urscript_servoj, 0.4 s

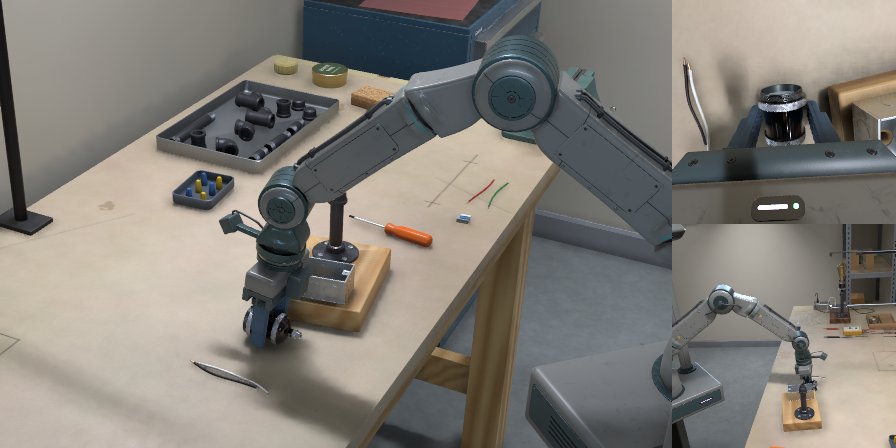R joints -57 48 -1 84 0 41 11, 410 517 20, 9 10 -99, 71 -70 -1, 53. Torso joints 567. Camera -860 886 920, 82 -30 -48, -33 -94 3
servoj([-0.9945, 0.8351, -0.0197, 1.4606, -0.0069, 0.7120, 0.1984])
rq_move(133)
set_torso([0.567])

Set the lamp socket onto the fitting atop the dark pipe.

servoj([-0.9952, 0.8364, -0.0205, 1.4577, -0.0076, 0.7152, 0.1992])
rq_move(184)
